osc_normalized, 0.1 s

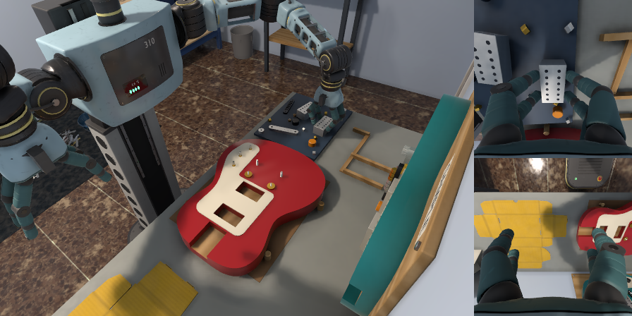R 354 -360 321, 0 0 -100, 0 100 0, 112, tips 19 -66 131, 19 66 131, -19 66 131, -19 -66 131. L 494 363 43, 0 0 -100, 99 -10 0, 35, tips 18 25 131, 19 -26 131, -19 -26 131, -19 26 131. Base. Camera 776 -415 684, -47 53 -71, 80 60 -7

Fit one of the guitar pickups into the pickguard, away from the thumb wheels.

[0.000, 0.000, 0.000, 0.000, 0.000, 0.000, -1.00, 0.000, 0.000, 0.000, 0.000, 0.000, 0.000, 0.000, 0.000, 0.000, 0.000, 0.000, 0.000, 0.000, 0.000, 0.000, 0.000, 0.000, 0.000, 0.69, 0.000, -0.075, -0.027, 0.000, 0.111, -0.050, 0.000, 0.115, -0.050, 0.000, -0.110, -0.050, 0.000, 0.000, 0.000]
